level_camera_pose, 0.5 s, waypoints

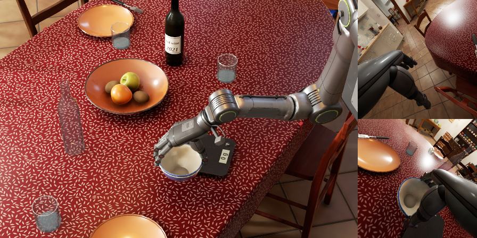R 24 1364 1209, 0 100 0, -100 0 0, 114, tips 19 -13 146, 26 133 143, 4 129 148, -15 125 145, -34 123 123. L -48 1219 536, 0 100 0, 97 0 24, 114, tips 18 13 147, 25 -124 148, 5 -124 149, -15 -125 145, -33 -123 122. Camera 1482, 1 70 72, 100 -1 0
R506841552500600500400500500114t500500500i500500500m500500500r500500500l500500500 L488805384500600500597500524114t500500500i500500500m500500500r500500500l500500500

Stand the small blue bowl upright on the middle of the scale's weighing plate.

R515842583500600500400500509111t497512502i499487504m501486502r500497500 L488805385500600500597500524114
